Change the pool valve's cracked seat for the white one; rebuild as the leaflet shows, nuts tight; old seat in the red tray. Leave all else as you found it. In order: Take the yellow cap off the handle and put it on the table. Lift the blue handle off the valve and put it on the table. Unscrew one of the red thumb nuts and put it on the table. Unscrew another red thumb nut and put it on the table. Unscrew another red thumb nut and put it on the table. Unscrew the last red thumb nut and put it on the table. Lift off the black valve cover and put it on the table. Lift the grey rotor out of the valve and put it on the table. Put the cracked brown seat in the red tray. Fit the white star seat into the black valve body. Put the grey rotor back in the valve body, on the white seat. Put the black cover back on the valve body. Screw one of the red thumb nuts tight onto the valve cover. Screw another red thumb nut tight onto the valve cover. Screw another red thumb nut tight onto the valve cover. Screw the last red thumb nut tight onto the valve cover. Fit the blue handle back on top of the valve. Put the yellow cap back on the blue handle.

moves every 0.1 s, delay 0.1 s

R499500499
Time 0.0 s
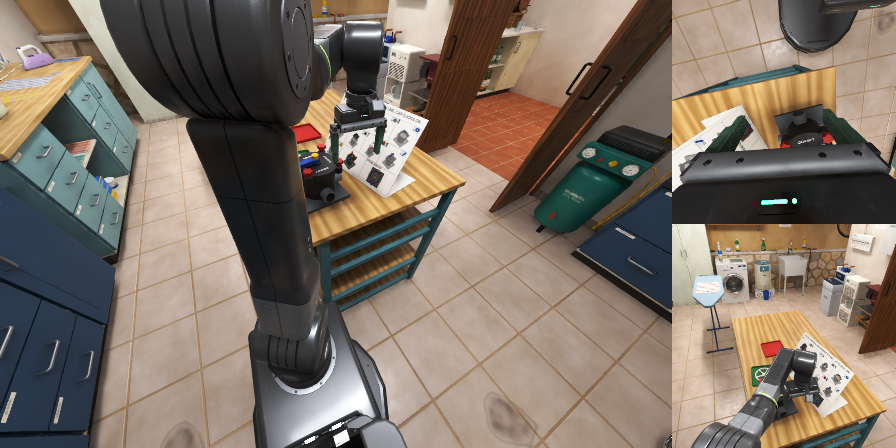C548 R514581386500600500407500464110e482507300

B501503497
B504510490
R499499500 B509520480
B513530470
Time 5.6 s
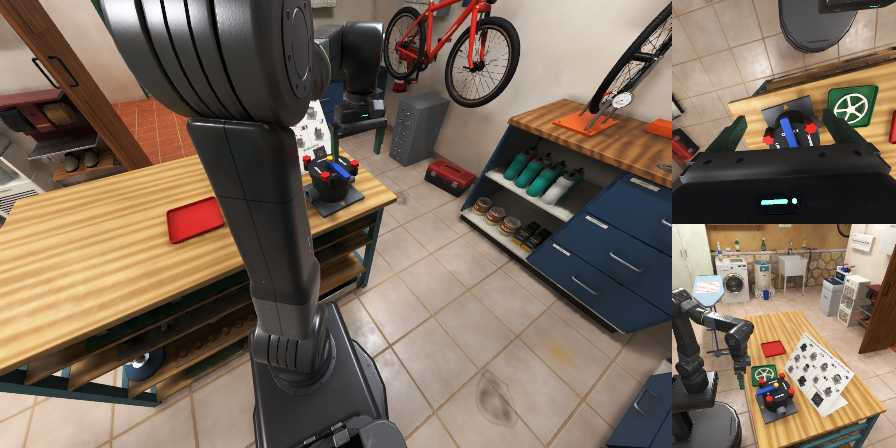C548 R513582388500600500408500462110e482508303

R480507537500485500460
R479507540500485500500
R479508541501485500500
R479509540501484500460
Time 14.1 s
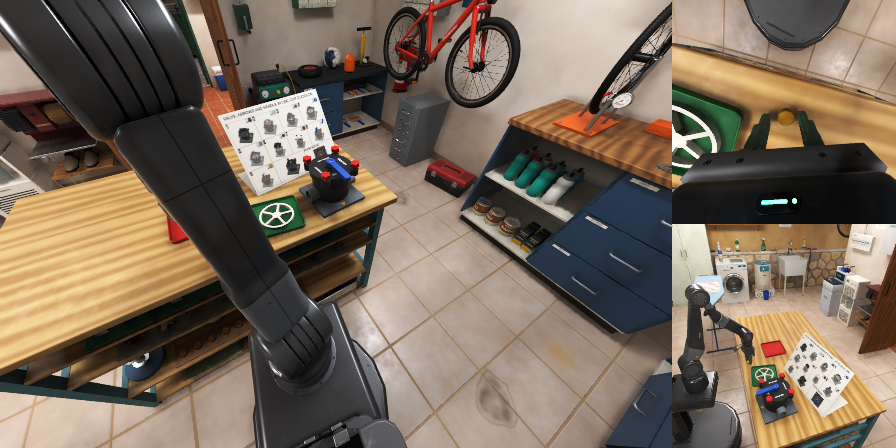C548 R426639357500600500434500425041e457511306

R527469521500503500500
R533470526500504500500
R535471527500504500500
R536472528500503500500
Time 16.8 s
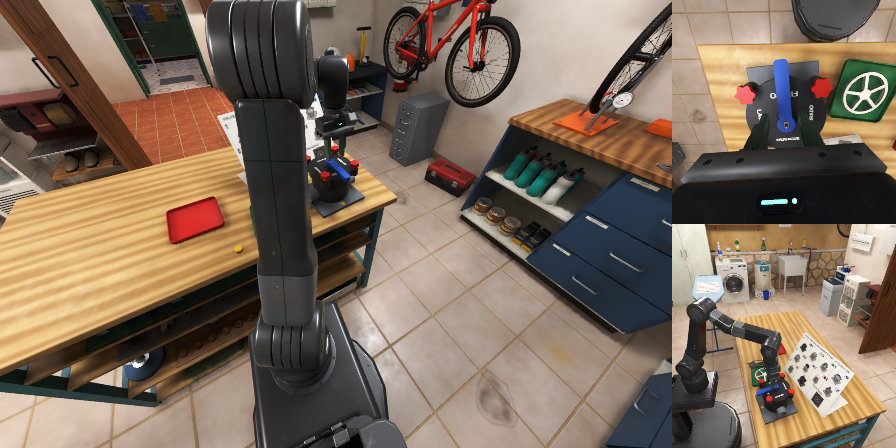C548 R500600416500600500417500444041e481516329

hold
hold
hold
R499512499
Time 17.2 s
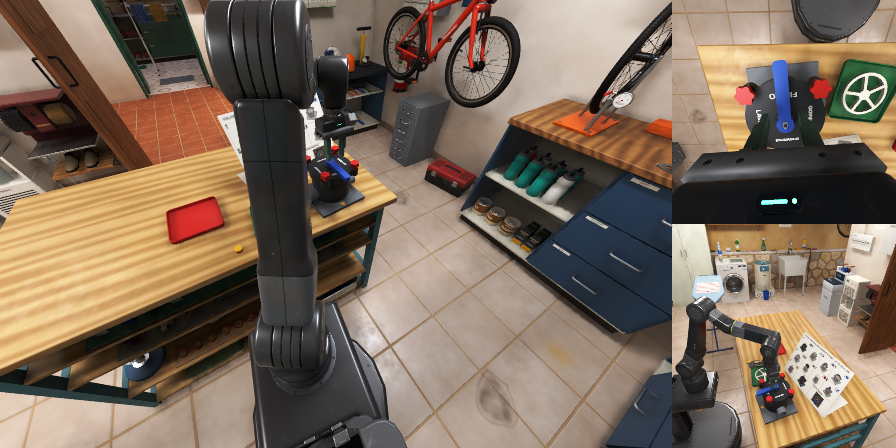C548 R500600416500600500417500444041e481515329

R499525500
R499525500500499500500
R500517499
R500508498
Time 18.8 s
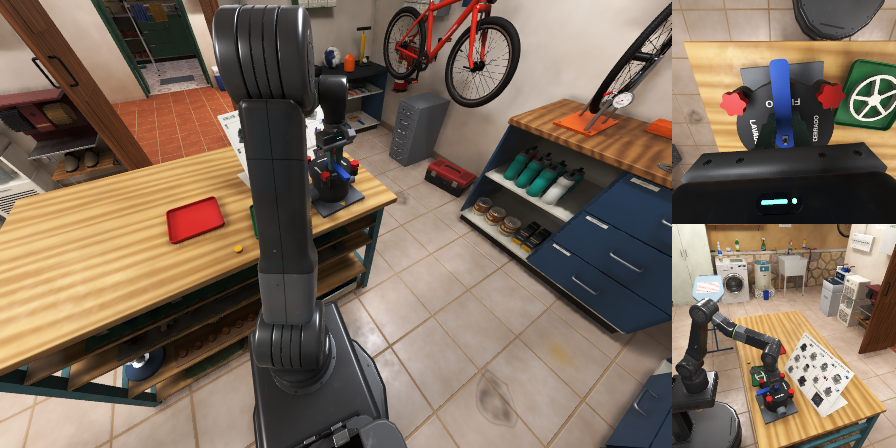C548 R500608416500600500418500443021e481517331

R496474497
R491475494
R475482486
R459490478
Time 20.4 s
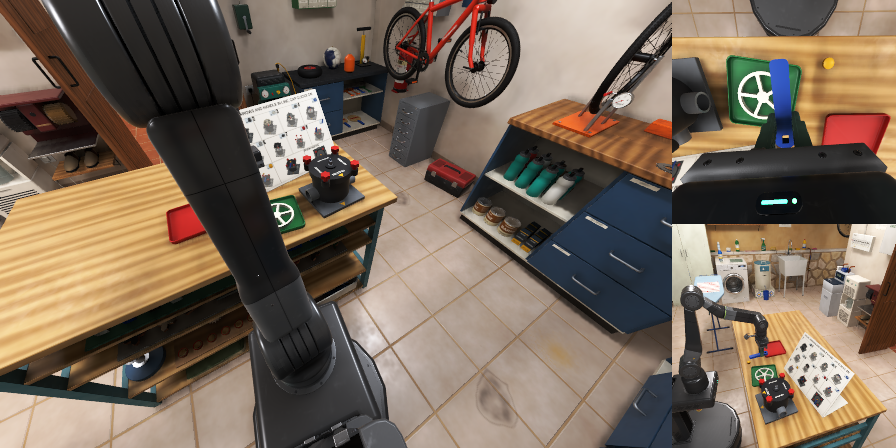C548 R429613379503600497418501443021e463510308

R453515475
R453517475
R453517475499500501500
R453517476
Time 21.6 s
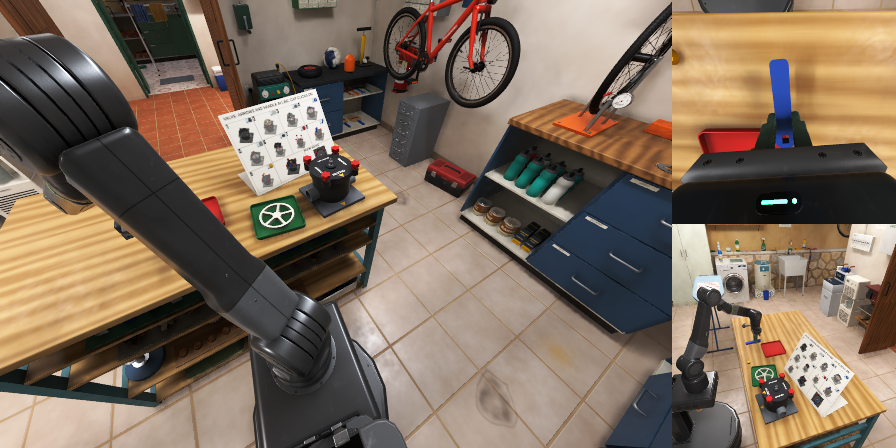C548 R371637349504600495418501443021e427523308

R476522487
R491518495
R499510499
hold
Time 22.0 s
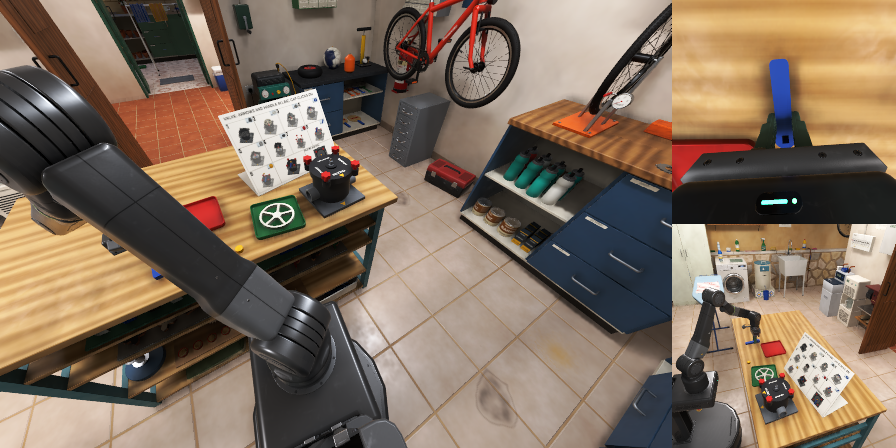C548 R364645346504600494418500443021e420527308

hold
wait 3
R502499501
R503499502
R502499501
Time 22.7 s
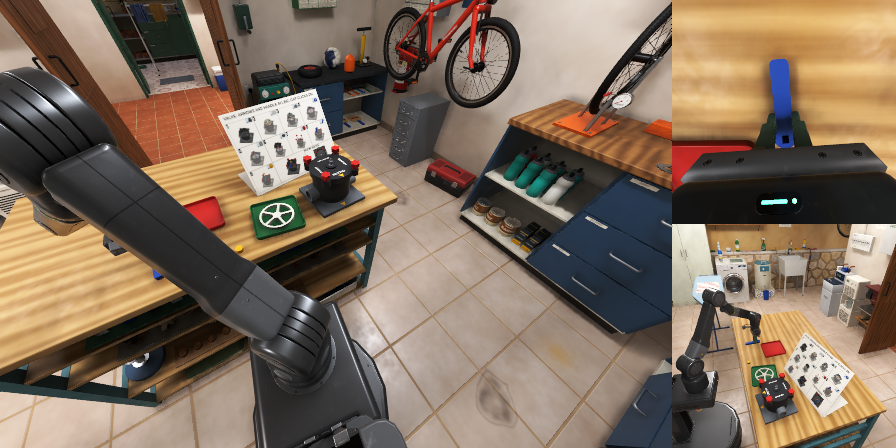C548 R364645346504600494418500443021e421527309

hold
hold
R501499499500500500519
hold
R501499500
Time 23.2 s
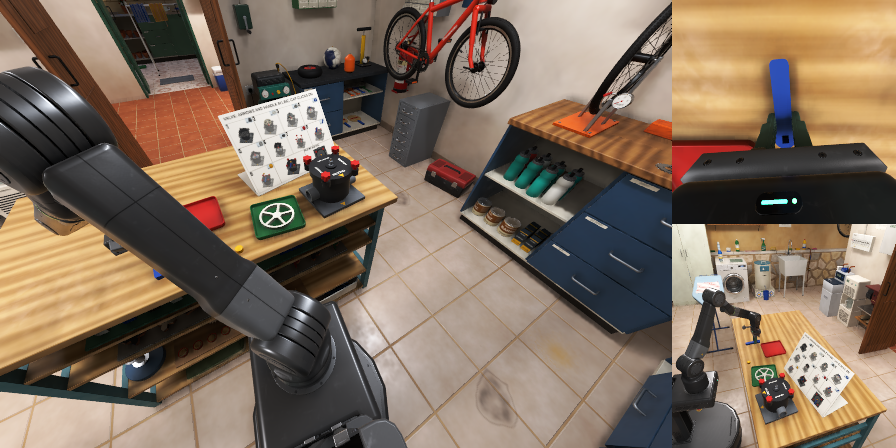C548 R364645346504600494418500443029e421527309

hold
hold
hold
R504488500500503500500
R509478503500508500504
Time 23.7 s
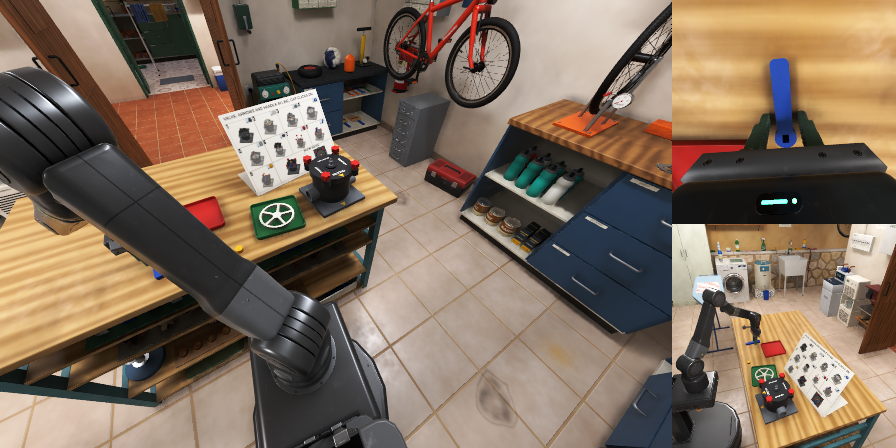C548 R365644346504600494417500445040e422526308

R522474509501518499500
R536476515502528498500
R544477518502534499500
R546479519502535499500
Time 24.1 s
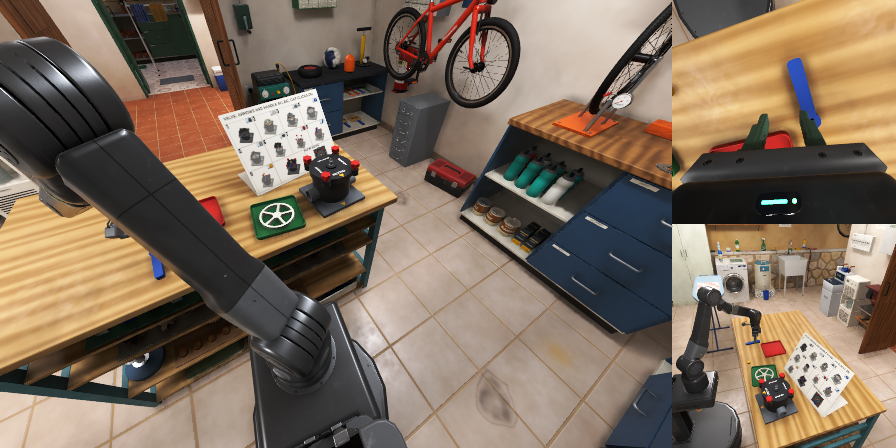C548 R378633352503600495402502479044e434519308

R546481519502535499500
R545482519501535498500
R546482519501534498500
R547483519502534499500
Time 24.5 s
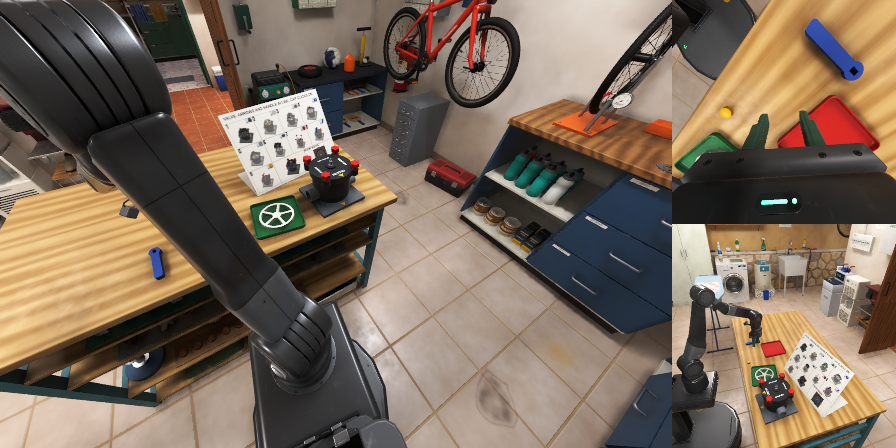C548 R398625361502600495405504532044e448514307

R547483519502535499500
R546483519501535498500
R546484520501534498500
R547485520502534499500
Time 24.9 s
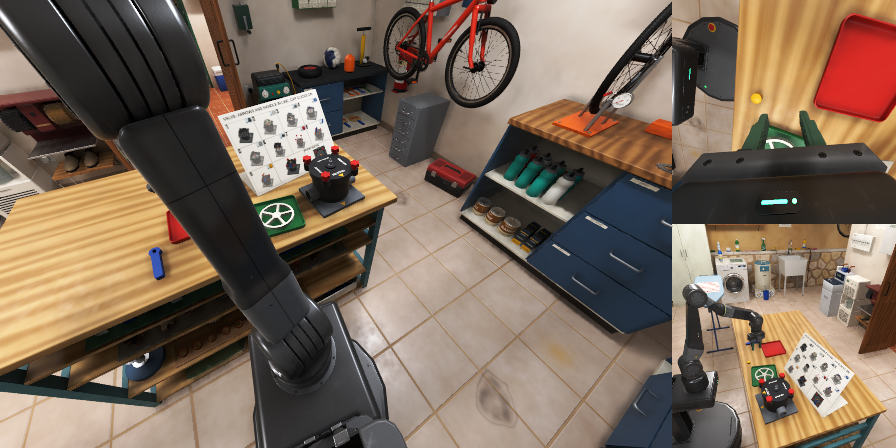C548 R418618369502600496434504575044e459510306

R547484520502535499500
R546484520501535499500
R546485520501534499500
R546485520502534499500
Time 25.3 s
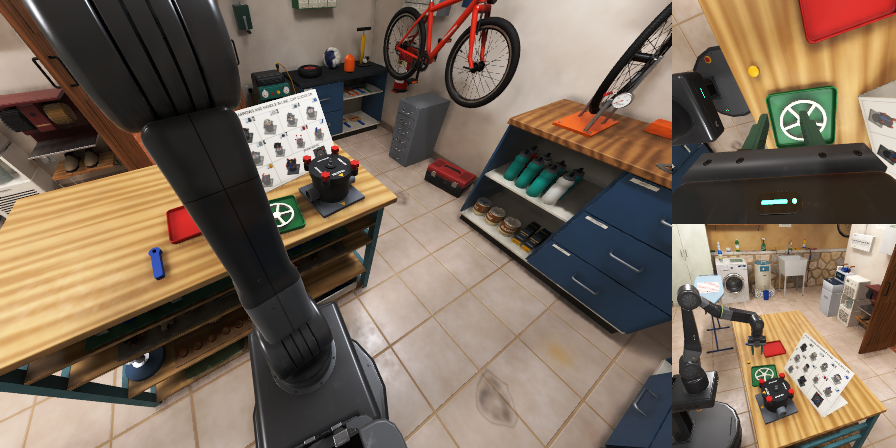C548 R438612378500600497482503598044e467508304

R547485520501535499500
R547486520501535499500
R546486521501534499500
R546486521501534499500
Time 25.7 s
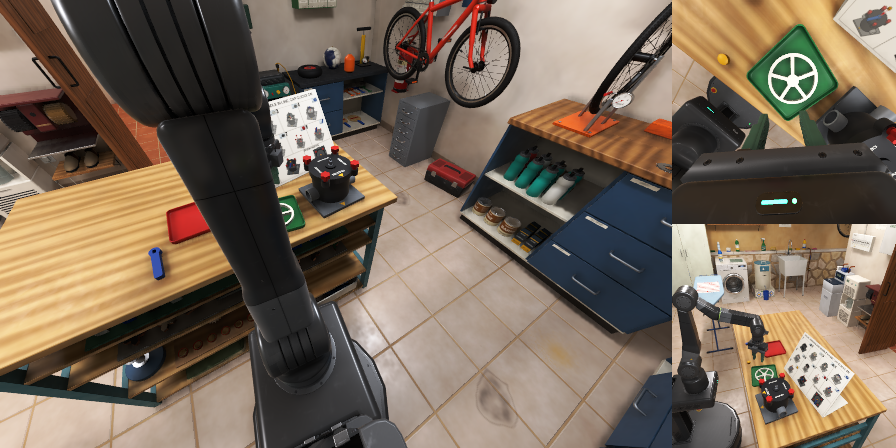C548 R458605386500600498534502594044e472508304

R547487520501535499500
R547488520501535499500
R547489520501534499500
R546491520501534499500
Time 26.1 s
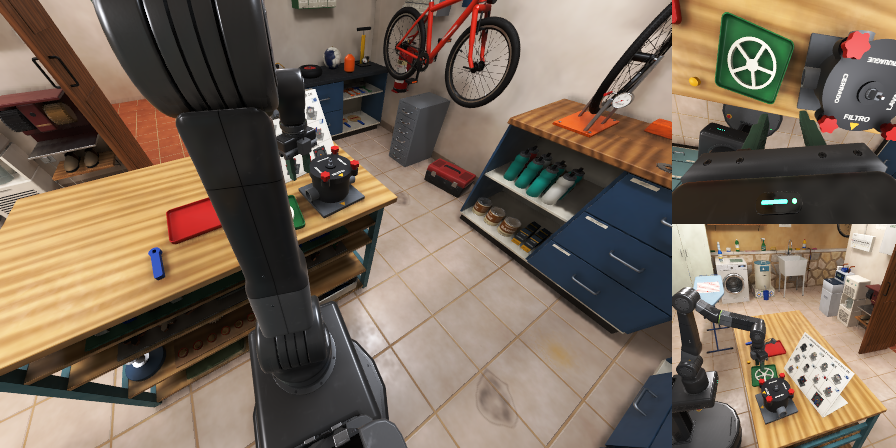C548 R479600395500600499577501564044e476509309

R540495518501530500500
R531499514501523500500
R517501507500513499500
hold
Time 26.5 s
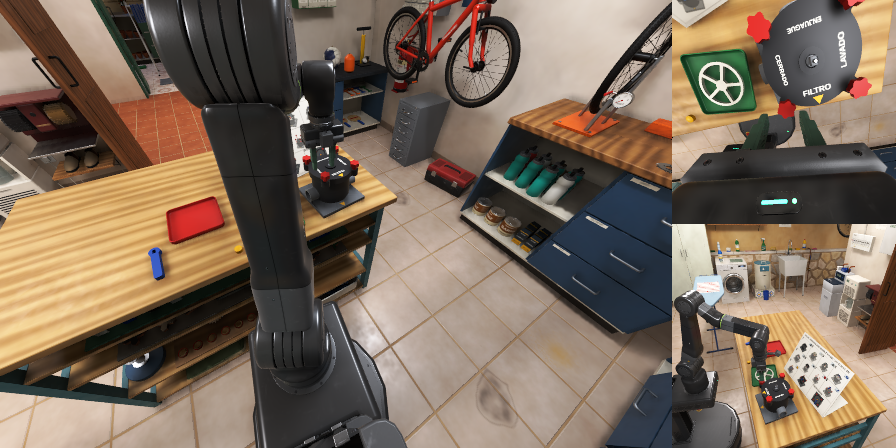C548 R492599401499600500594501534044e478510315

hold
hold
R500499500
hold
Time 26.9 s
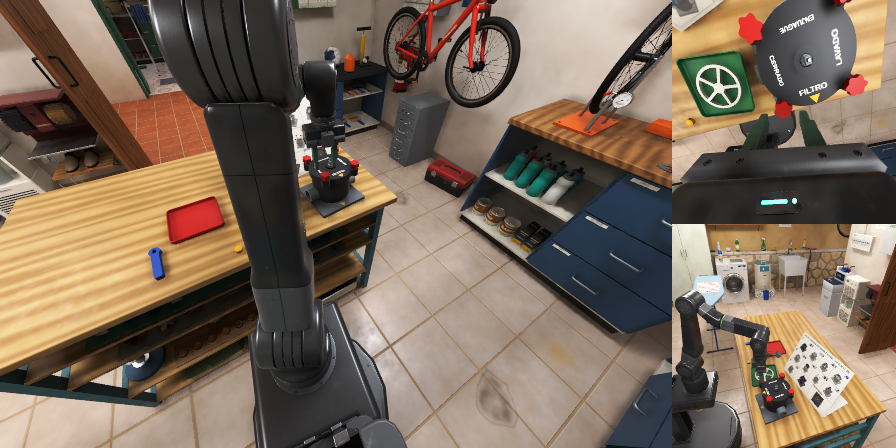C548 R492599401500600500594500533044e478510315

R500506499
R499519499
R498524499
R499520499
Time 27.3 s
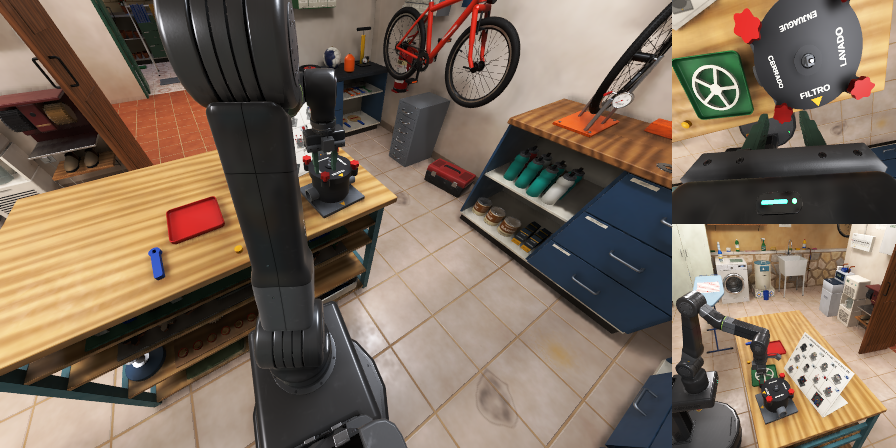C548 R492607401500600500594500533044e478511317

R500512499
R500505499
hold
hold
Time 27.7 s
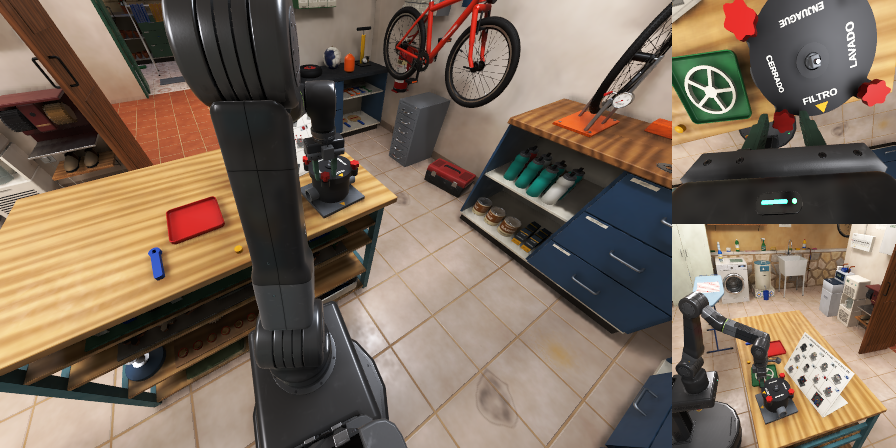C548 R492609401500600500594500533044e478512318

R500499499501500500460
R500500499501500500460
R500500499500500500460
hold
R499499499500500500463
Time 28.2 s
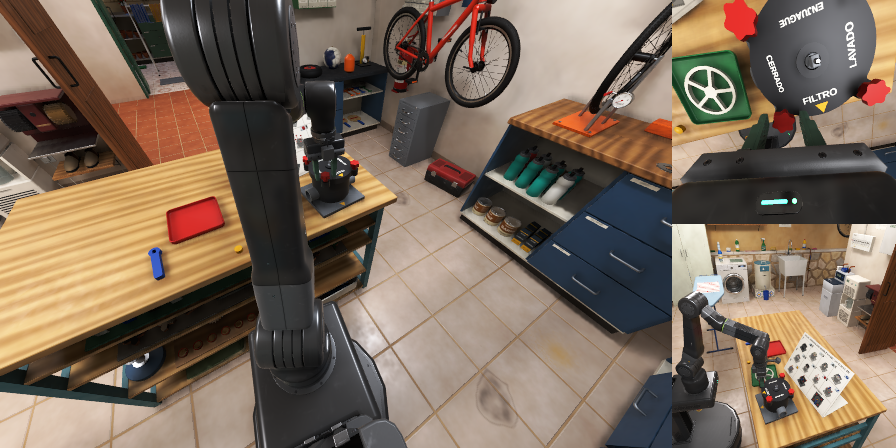C548 R492609401500600500594500533030e478511318

R500499499
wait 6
R500499498
hold
hold
R499499498500476500500
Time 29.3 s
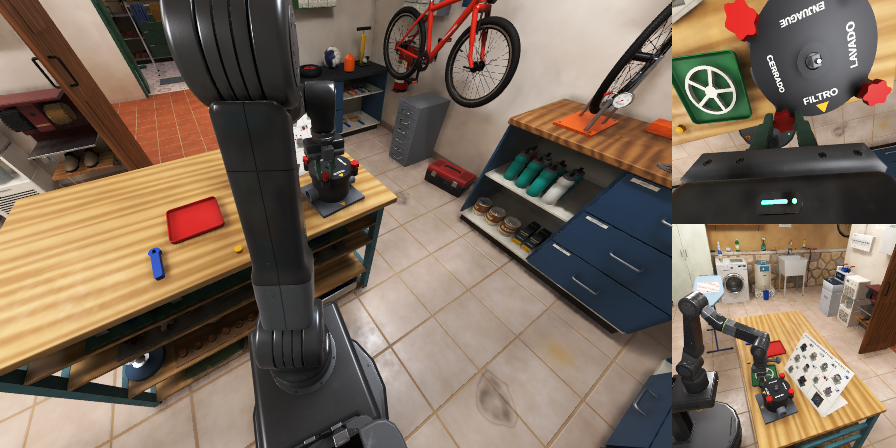C548 R492609401500600500594500533030e478511318

R499499498500452500500
R500499498500443500500
R500499498500442500500
R500499498500442500500
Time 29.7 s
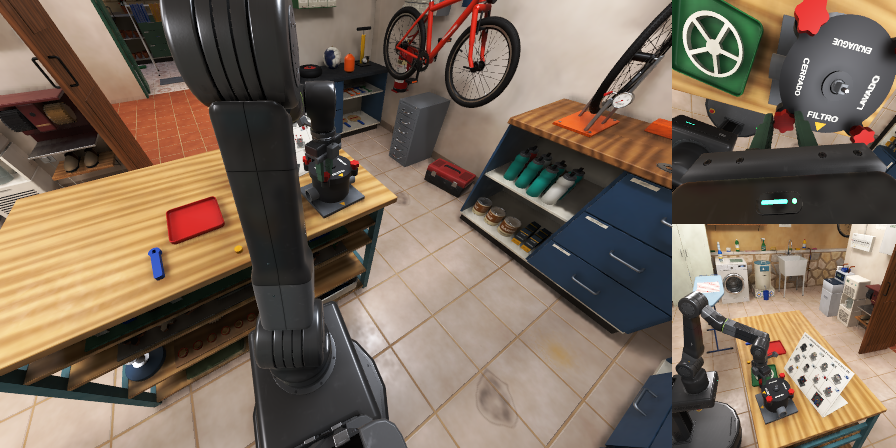C548 R492609401500600500543500590030e478511318

R500499498500442500500
R500499499500442500500
R500499499500442500500
R500499499500442500500
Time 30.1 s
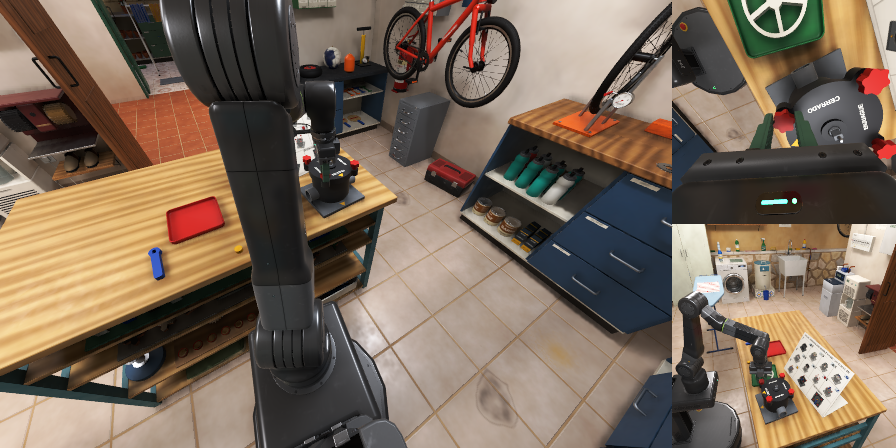C548 R492609401500600500458500591030e478511318

R500499499500443500500
R500499499500443500500
R500499500501442500500
R500499500501442500500
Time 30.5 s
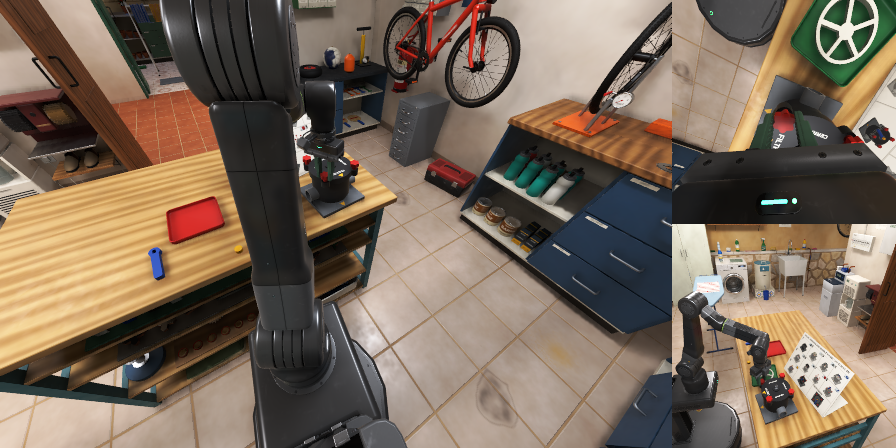C548 R492609401500600500401500516030e478511318

R499499500501442500500
R499499500501442500500
R499499500501442500500
R499499500501442500500
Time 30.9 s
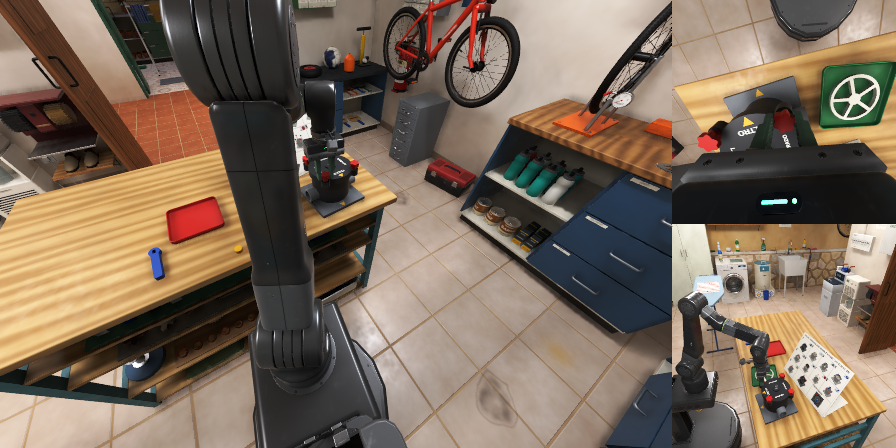C548 R492609401500600500418500443030e478511318

R499499500500442500500
R499499500500442500500
R498499499501442500500
R498499499501442500500
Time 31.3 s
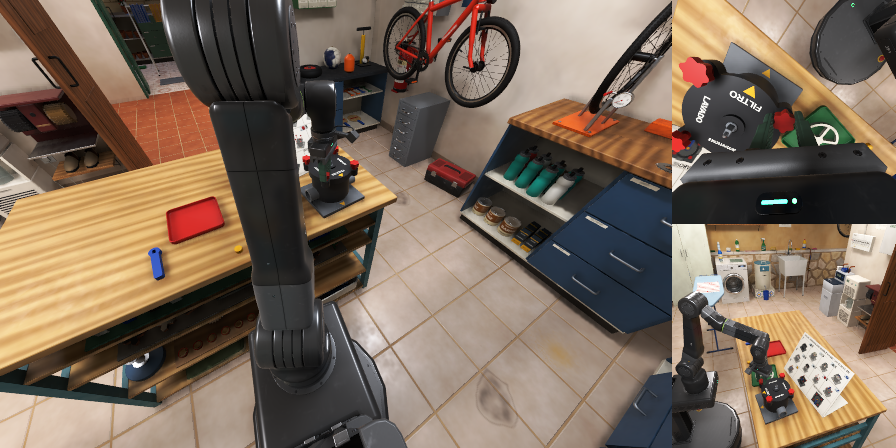C548 R492609401500600500491500400030e478511318

R498499499500442500500
R498499499500442500500
R498499499500447500512
R498499498500467500500
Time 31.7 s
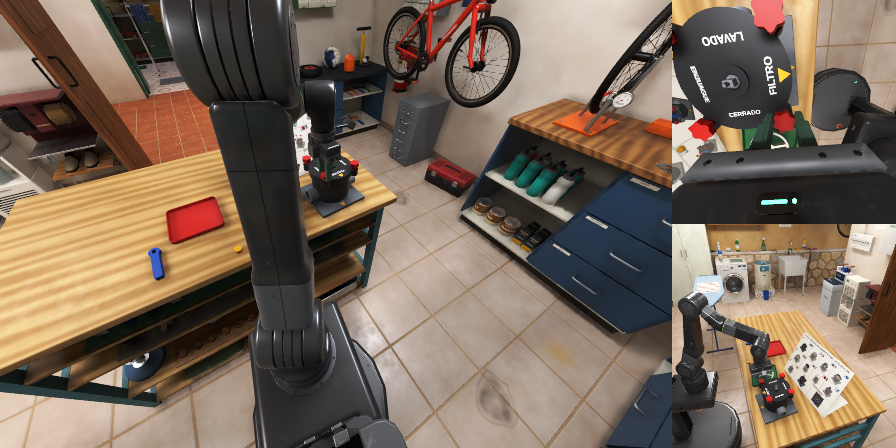C548 R492609401500600500569500427030e478511318

R498499498500488500500
hold
hold
R500499499
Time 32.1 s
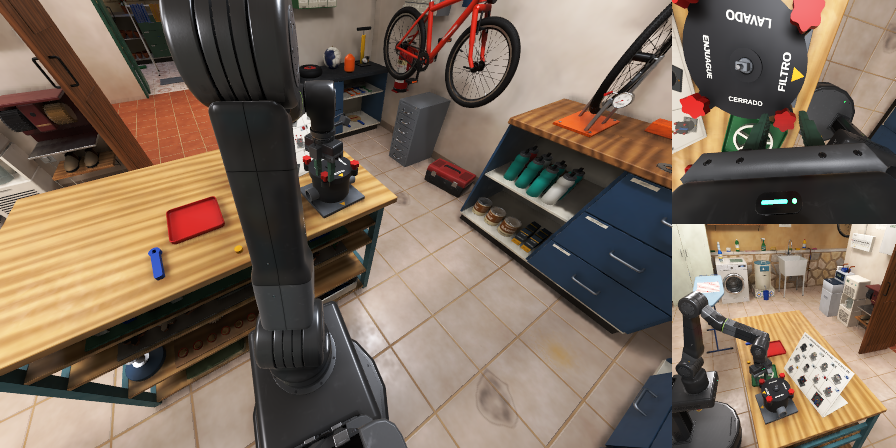C548 R492609401500600500576500435042e478511318

hold
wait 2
R500499499500524501500
R500499499500548501500
R500500499500557500500
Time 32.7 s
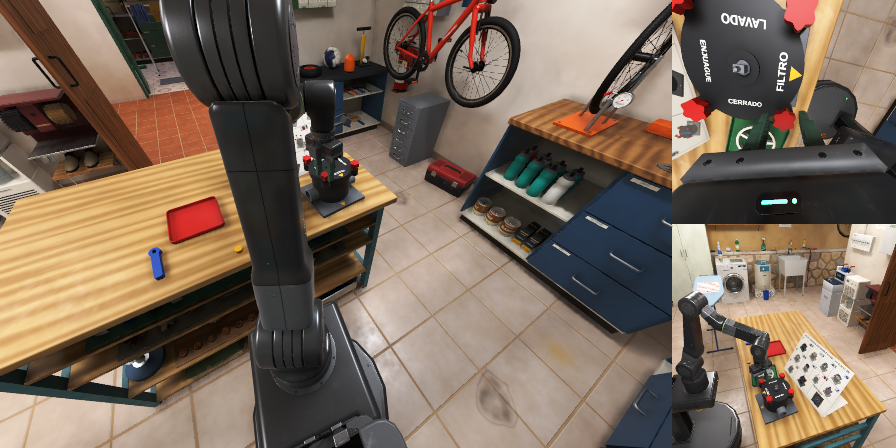C548 R492609401499600500549500413042e478511318

R500500499500558499500
R500499499500558500500
R500499499500558500500
R500499499500558500500
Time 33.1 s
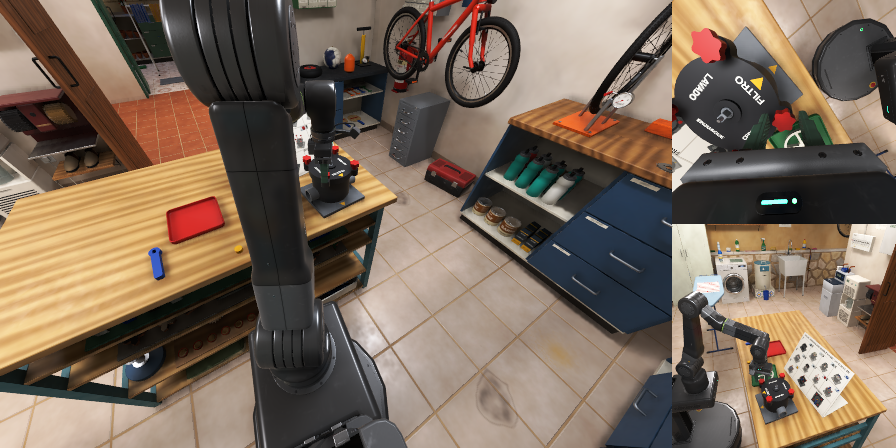C548 R492609401500600500475500403042e478511318

R499500499500557500500
R499500499500557500500
R500499499500558500500
R500499499500558500500
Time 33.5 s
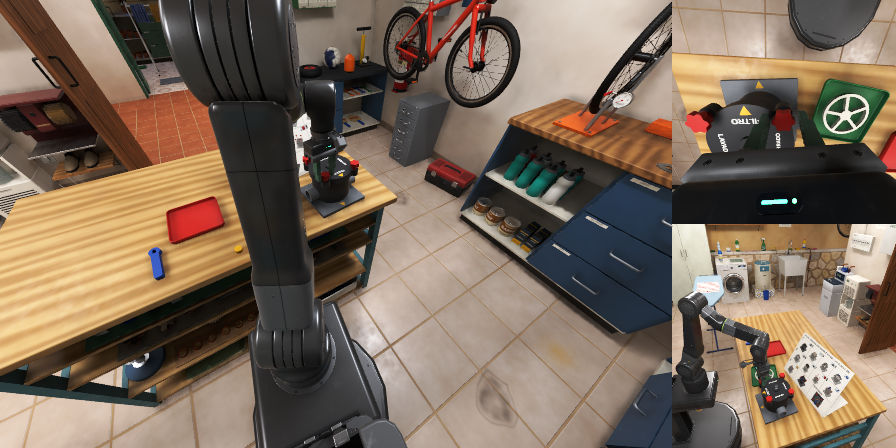C548 R492609401500600500406500467042e478511318

R500499499500558501500
R500500499500558501500
R500500499500558500500
R500500499500557500500
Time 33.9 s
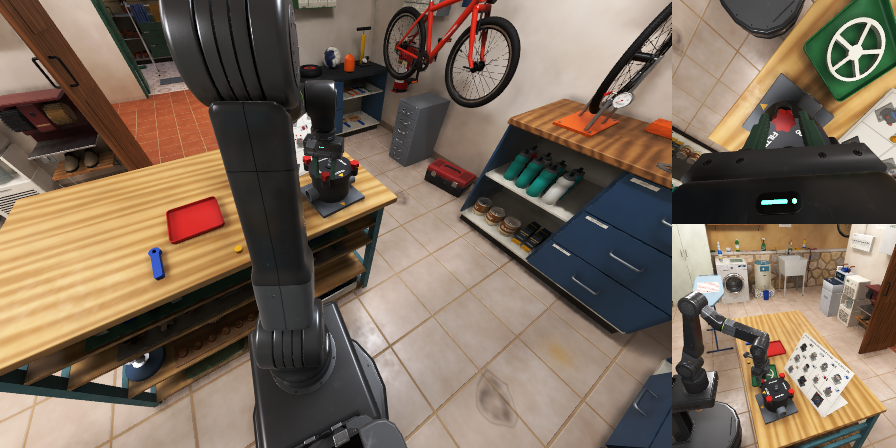C548 R492609401500600500409500542042e478511318

R500499499500557500500
R500499499500558500500
R499499500500558500500
R499500500500558500500
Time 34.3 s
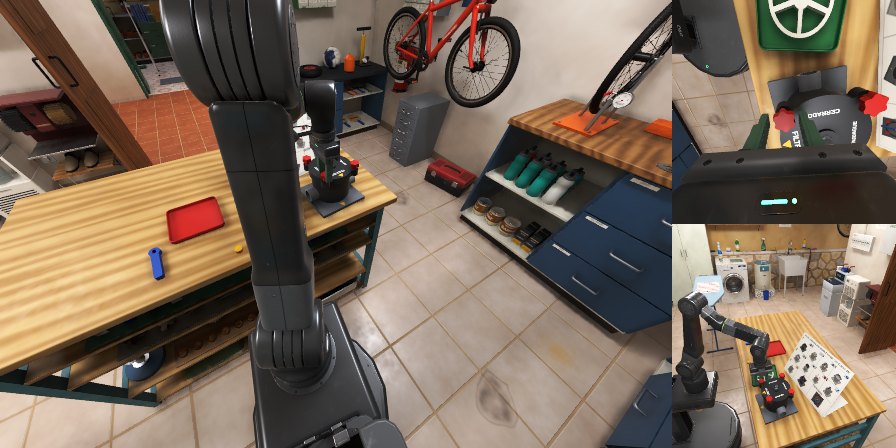C548 R492609401500600500484500599042e478511318

R500500499500558500500
R500499499500557500500
R500499499500557500500
R500499499501558500500
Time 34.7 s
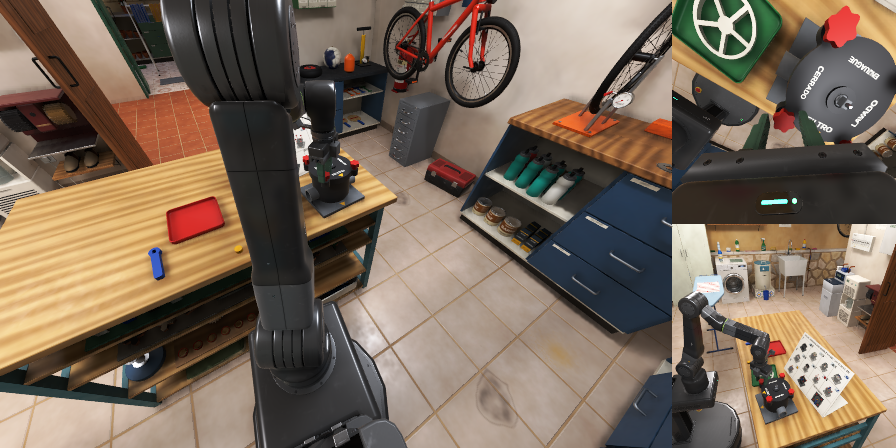C548 R492609401500600500556500583042e478511318

R500499499501554500460
R500499499500534500460
R500500499500512500460
R500500499500502500469
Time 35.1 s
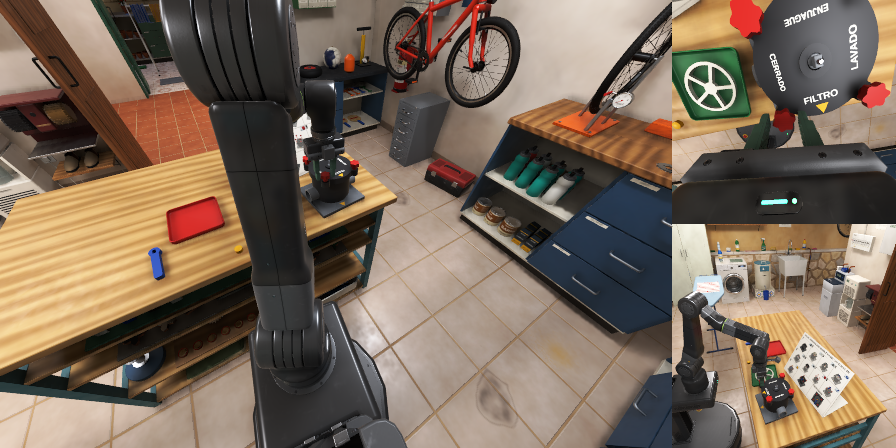C548 R492609401500600500594500533030e478511318

hold
hold
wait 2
R500500499500475500500
R500500499500451500500
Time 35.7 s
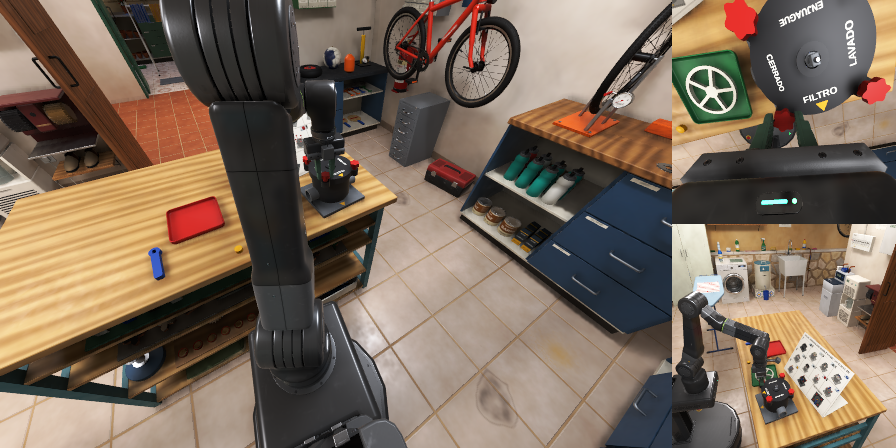C548 R492609401500600500593500537030e478511318

R500500499500443500500
R500500499500442500500
R500500499500442500500
R500500499500442500500
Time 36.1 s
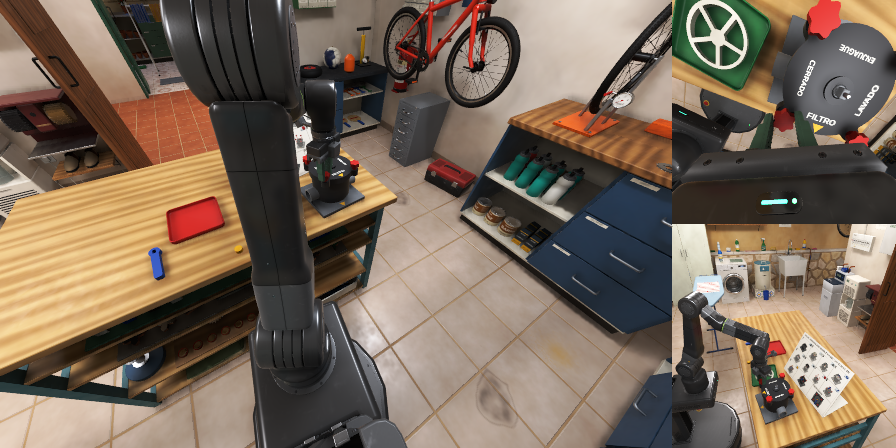C548 R492609401500600500522500598030e478511318

R500500499500442500500
R500500499500443500500
R500500499500443500500
R500500499501442500500
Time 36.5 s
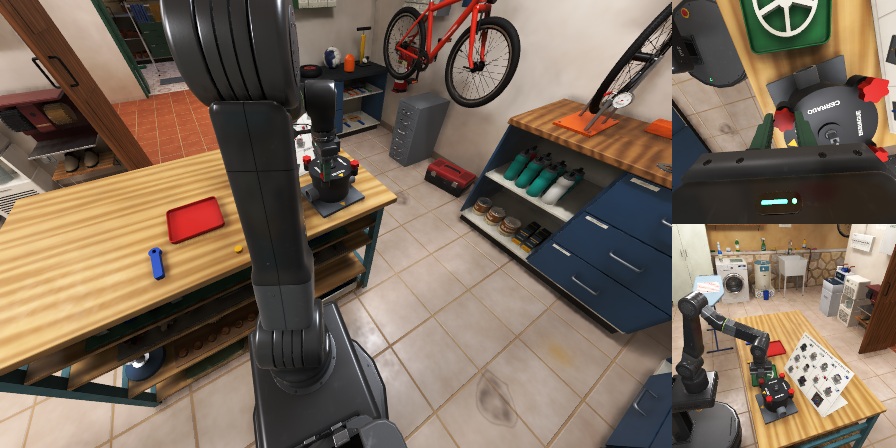C548 R492609401500600500440500580030e478511318

R500500499501442500500
R500500499500442500500
R500500499500442500500
R500499499500442500500
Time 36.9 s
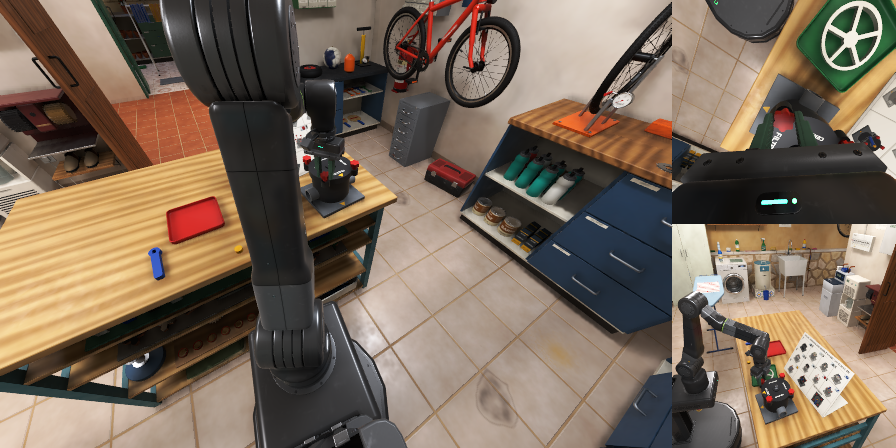C548 R492609401500600500401500516030e478511318

R500499499500442500500
R500499499500442500500
R500499499500442500500
R500499499500442500500
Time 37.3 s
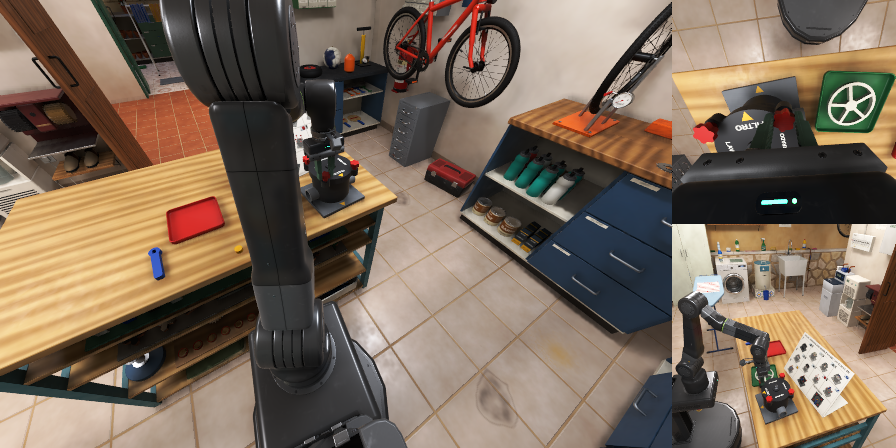C548 R492609401500600500425500434030e478511318

R500499499500442500500
R500499499500443500500
R500499499500443500500
R500499499500442500500
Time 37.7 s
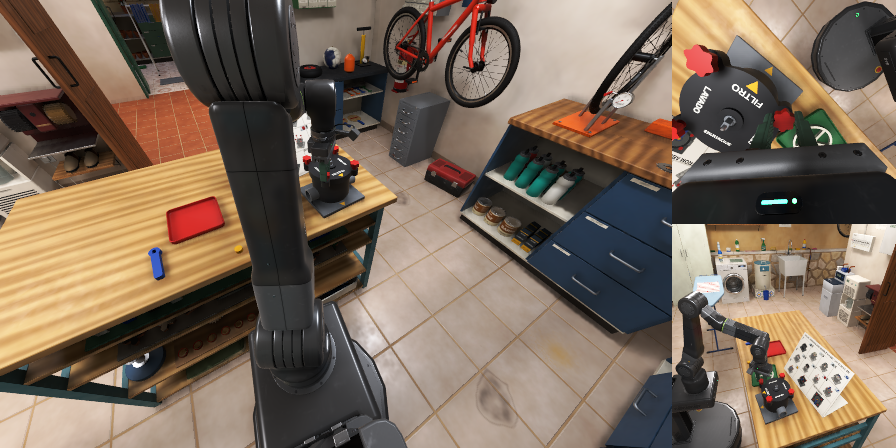C548 R492609401500600500501500400030e478511318

R500499499500442500500
R500499499500446500512
R500499499500466500500
R500499499500488500500
